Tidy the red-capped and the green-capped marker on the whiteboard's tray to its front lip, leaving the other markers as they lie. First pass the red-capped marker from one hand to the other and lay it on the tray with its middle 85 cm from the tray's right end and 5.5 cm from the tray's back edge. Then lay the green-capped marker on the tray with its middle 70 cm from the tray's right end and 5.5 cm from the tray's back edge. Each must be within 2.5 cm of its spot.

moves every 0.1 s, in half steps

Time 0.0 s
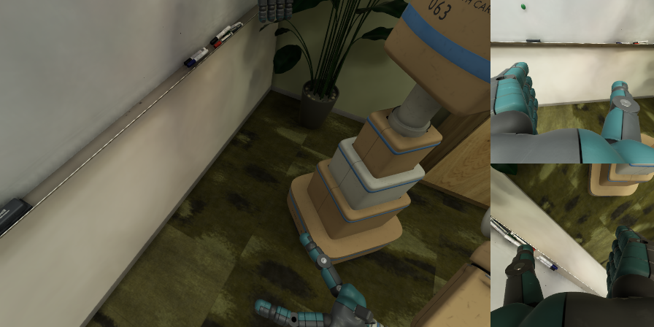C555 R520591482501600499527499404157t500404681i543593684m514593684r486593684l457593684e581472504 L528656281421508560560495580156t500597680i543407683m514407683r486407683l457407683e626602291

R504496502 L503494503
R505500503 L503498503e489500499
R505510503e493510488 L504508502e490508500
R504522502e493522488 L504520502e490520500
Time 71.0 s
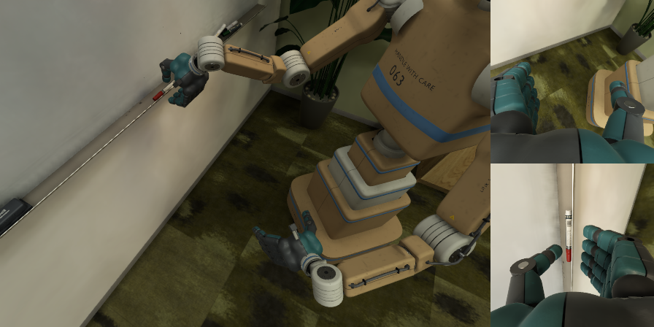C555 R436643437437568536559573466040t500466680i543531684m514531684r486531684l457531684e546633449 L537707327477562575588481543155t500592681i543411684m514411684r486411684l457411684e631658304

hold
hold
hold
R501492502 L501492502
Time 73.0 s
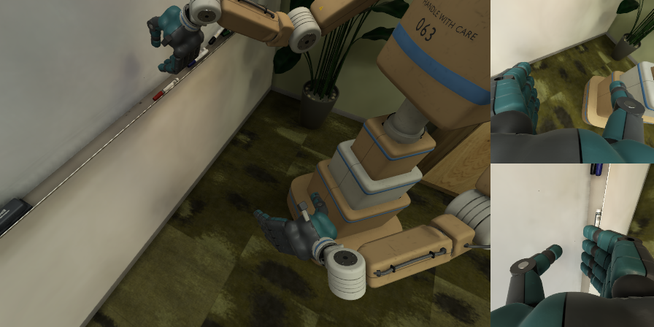C555 R436608437437568536559573466040t500466680i543531684m514531684r486531684l457531684e547598448 L537673327477562575588481543155t500592681i543411684m514411684r486411684l457411684e631625305

R503454503e496448495 L501454502e487454500
R503456503e496448495 L501456502e486454501
R501456502e496448495 L501456502e487454500
R503458500e496450495 L501458502e487454500
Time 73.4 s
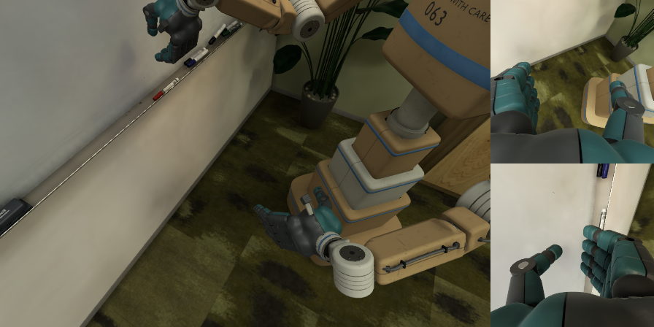C555 R436599437437568536559573466040t500466680i543531684m514531684r486531684l457531684e547589448 L537664327477562575588481543155t500592681i543411684m514411684r486411684l457411684e631616305

R504456502e496450495 L503456503e487456500
R503456503e496450495 L503454503e487454500
R503456503e495448494 L504456502e487454500
R503462503e496450495 L503462500e486454501
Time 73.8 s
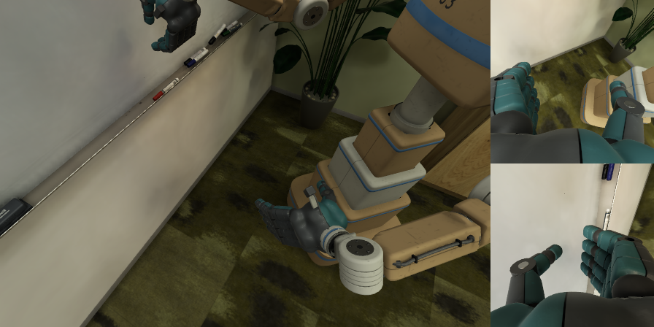C555 R436590437437568536559573466040t500466680i543531684m514531684r486531684l457531684e547580448 L537655327477562575588481543155t500592681i543411684m514411684r486411684l457411684e631607305

R503472500e498458494 L501472502e484458503
R503482500e498470494 L501482502e484474503
hold
R503496503
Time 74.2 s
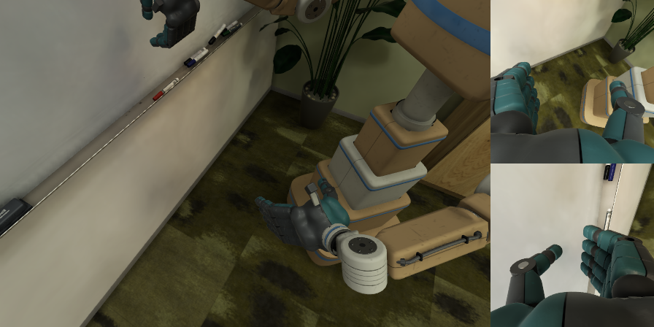C555 R436588437437568536559573466040t500466680i543531684m514531684r486531684l457531684e548575448 L537653327477562575588480543155t500592681i543411684m514411684r486411684l457411684e631601305

hold
hold
hold
R509502514
R516510528
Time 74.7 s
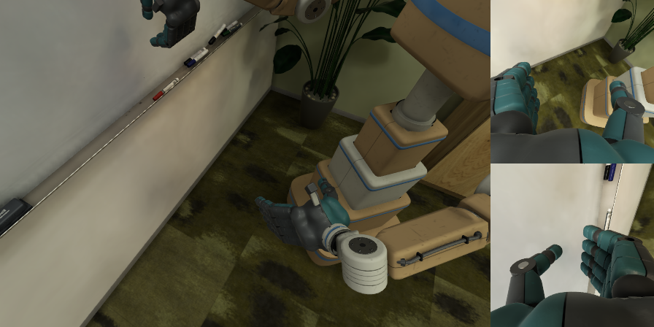C555 R437588438437568536559573466040t500466680i543531684m514531684r486531684l457531684e548576449 L537653327477562575588480543155t500592681i543411684m514411684r486411684l457411684e631602305

R525524549
R534532566501500502500
R541538578
R543540581
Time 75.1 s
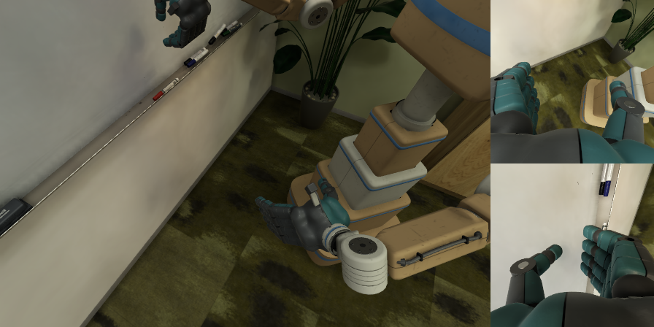C555 R443595450436568537559574466040t500466680i543531684m514531684r486531684l457531684e555585459 L537653327477562575588480543155t500592681i543411684m514411684r486411684l457411684e631602305

R543540581500500503500
R543542581
R546542581 L501496502
R546540581501502502500
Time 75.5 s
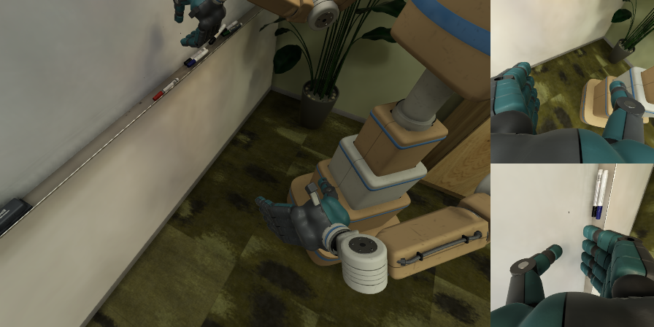C555 R452605468435567536558574466040t500466680i543531684m514531684r486531684l457531684e566593475 L537652327477562575588481543155t500592681i543411684m514411684r486411684l457411684e631602305

R548540583
R546540581
R548538580501500502500
R548538580
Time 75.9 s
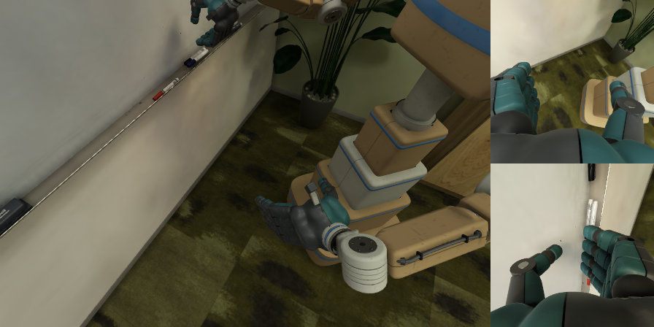C555 R462614485435566537557575466040t500466680i543531684m514531684r486531684l457531684e579597492 L537652327477562575588480543155t500592681i543411684m514411684r486411684l457411684e630601305

R548538580503500500500
R549538581
R551536580501500502500
R552536579
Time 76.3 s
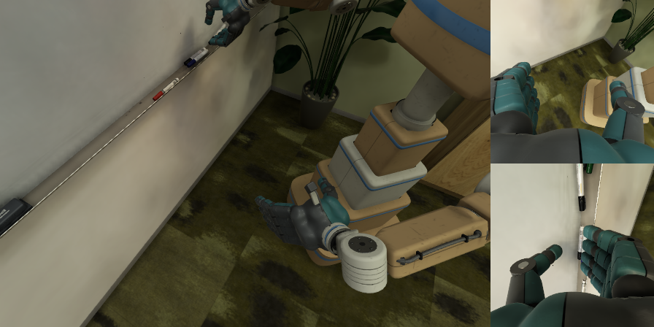C555 R472624503434565538556576467040t500466680i543531684m514531684r486531684l457531684e593595508 L537652328477562575588480543155t500592681i543411684m514411684r486411684l457411684e630601305

R551536577
R551534577
R549534579501500502500
R552534579
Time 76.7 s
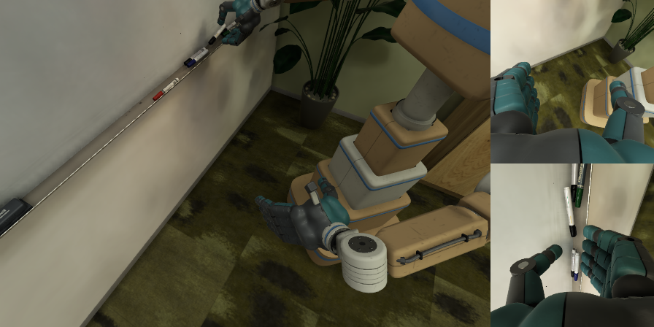C555 R482633519434565538556576467040t500466680i543531684m514531684r486531684l457531684e606588521 L537652328477562575588481543155t500592681i543411684m514411684r486411684l457411684e630601305

R553534580
R552532579
R548530574503500500500
R545524567
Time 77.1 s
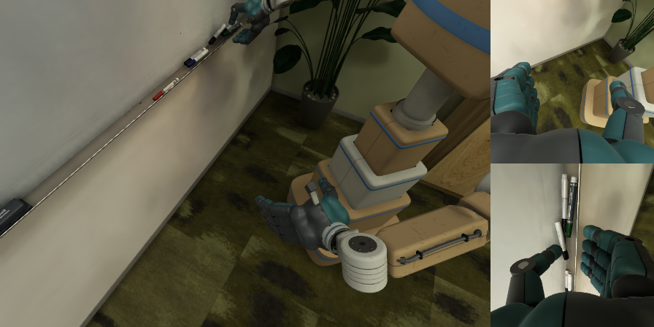C555 R492640535433564538556576467040t500466680i543531684m514531684r486531684l457531684e617580531 L537652328477562575588481543155t500592681i543411684m514411684r486411684l457411684e630601305

R535518549
R524510532
R511502514
R505496503
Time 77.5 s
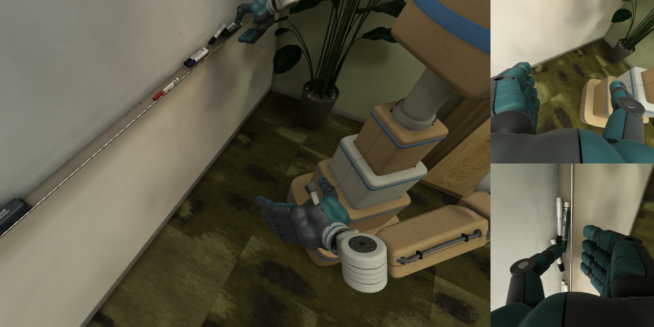C555 R498645544433564538556577468040t500466680i543531684m514531684r486531684l457531684e621577534 L537652328477562575588481543155t500592681i543411684m514411684r486411684l457411684e630601305

hold
hold
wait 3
R502494496
hold
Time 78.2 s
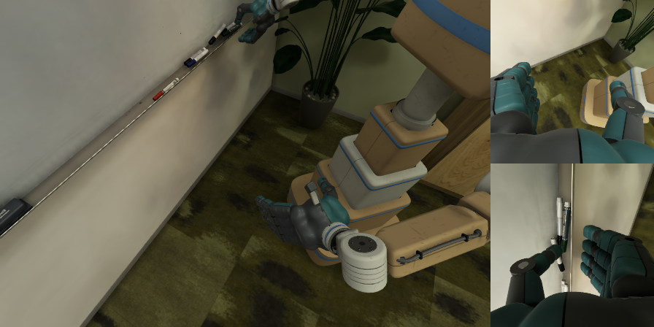C555 R498645544434564538556577468040t500466680i543531684m514531684r486531684l457531684e621577534 L537652328477562575588481543155t500592681i543411684m514411684r486411684l457411684e630601305

hold
hold
R494502508t500501500i500499500m500499500r500499500l500499500
R484508518499500498500t500502500i500498500m500498500r500498500l500498500
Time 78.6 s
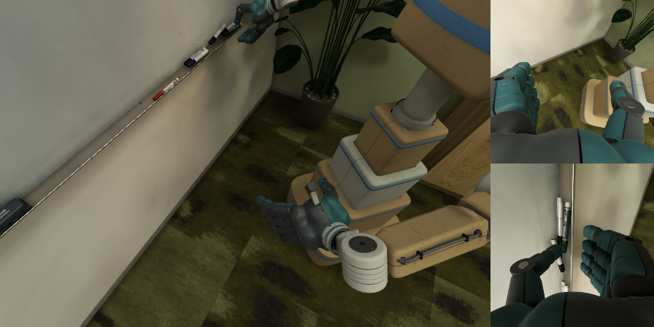C555 R496645545434564538556577468039t500466680i543531684m514531684r486531684l457531684e620577533 L537652328477562575588481543155t500592681i543411684m514411684r486411684l457411684e630601305

R473512527t500503499
R469514531t500502500i500498500m500498500r500498500l500498500
R472516529499502498500t500502500
R478514523t500505499i500498499m500498499r500498499l500498499
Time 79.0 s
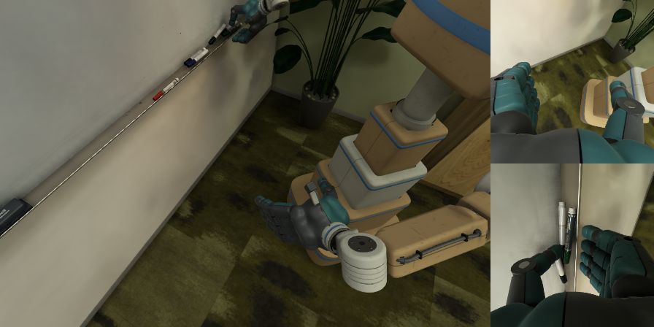C555 R489650552435566538557575467035t500468680i543529684m514529684r486529684l457529684e614579531 L537652328477562575588481543155t500592681i543411684m514411684r486411684l457411684e630601305

R486514514t500501500i500499500m500499500r500499500l500499500
R497516505
R504512499500500500500
R512508495
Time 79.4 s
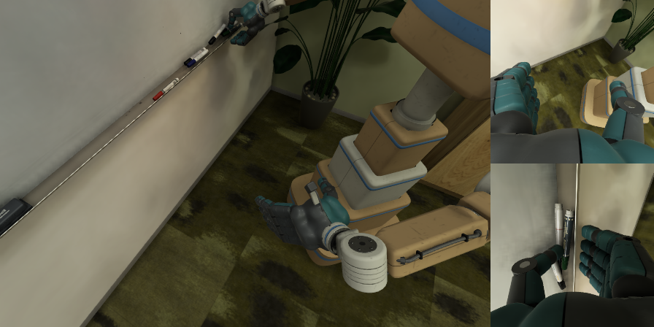C555 R488653553435566538557575467033t500469680i543528684m514528684r486528684l457528684e611582529 L537652328477562575588481543155t500592681i543411684m514411684r486411684l457411684e630601305

R516502492499500498500
R521500488
R524500488497500497500
R524500488
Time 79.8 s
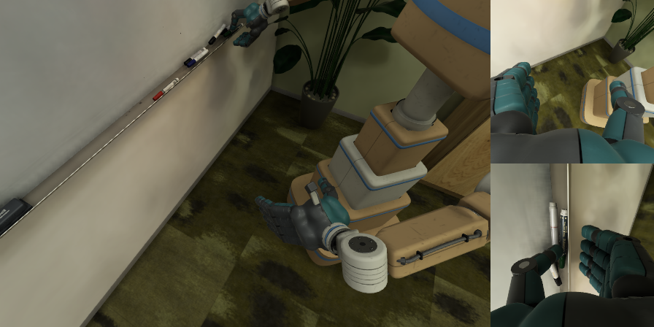C555 R492654550436567537558574466035t500468680i543528684m514528684r486528684l457528684e614581529 L537652327477562575588481543155t500592681i543411684m514411684r486411684l457411684e630601305

R521496491497500497500
R516492492498500494500
R507482496496500493500
R500474500496500493500
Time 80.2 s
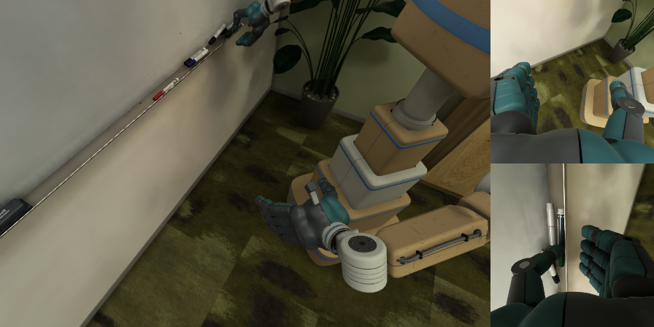C555 R494653549438570536560572465034t500468680i543528684m514528684r486528684l457528684e615579531 L537652328477562575588481543155t500592681i543411684m514411684r486411684l457411684e630601305

R497472500495500494500
R497476500495500494500
hold
hold
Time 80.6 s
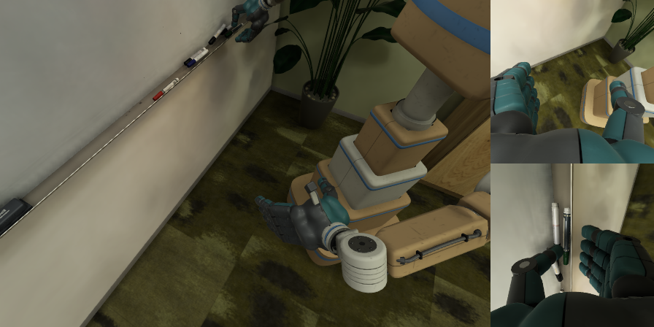C555 R494649550441573534563568463034t500468680i543528684m514528684r486528684l457528684e613575534 L537652328477562575588481543155t500592681i543411684m514411684r486411684l457411684e630601305

hold
hold
R497498503499500498500
R491500505497500497500
R486502509499500496500t500501500
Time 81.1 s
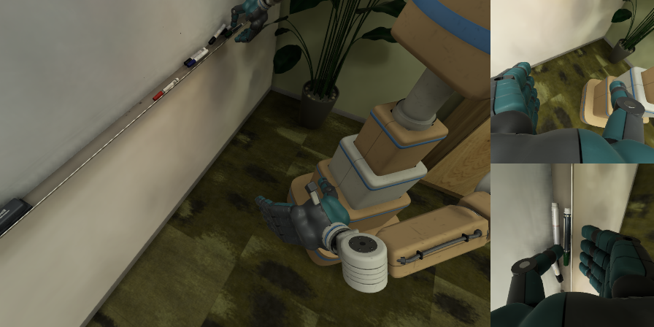C555 R492650551442574533564567462034t500468680i543528684m514528684r486528684l457528684e611575534 L537652328477562575588481543155t500592681i543411684m514411684r486411684l457411684e630601305

R486506509498500494500t500502500i500499500m500499500r500499500l500499500
R486508509
R489510506499500498500
R495512504
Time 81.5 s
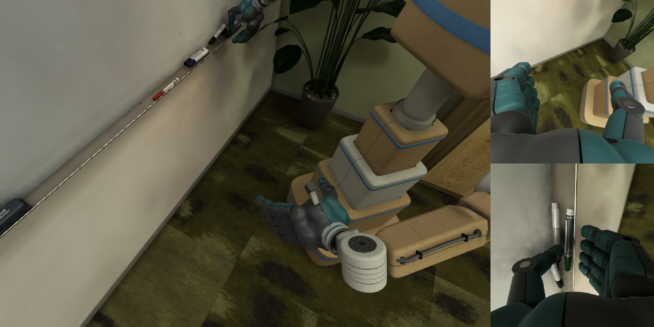C555 R489653553444576532566564462032t500470680i543527684m514527684r486527684l457527684e607577531 L537652328477562575588481543155t500592681i543411684m514411684r486411684l457411684e630601305

R498510501
R503510500
R504510499
hold
